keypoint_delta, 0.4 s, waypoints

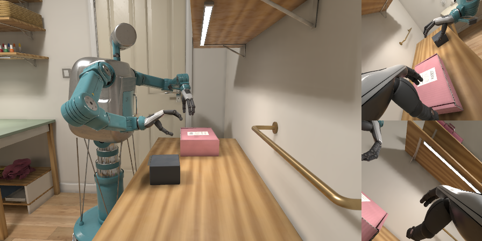R -26 212 978, 87 50 -1, 50 -87 0, 70, tips 15 5 124, 21 89 125, 4 89 125. L 40 193 1283, 1 100 0, -39 1 92, 80, tips 15 1 125, 21 -94 125, 4 -94 125. Base. Camera 378, 0 19 98, 100 0 0

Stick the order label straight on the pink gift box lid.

R500500500497504500502496500t500500500i500500500m500500500 L495494560491499492506500510t500500500i500500501m500499501 B500500500
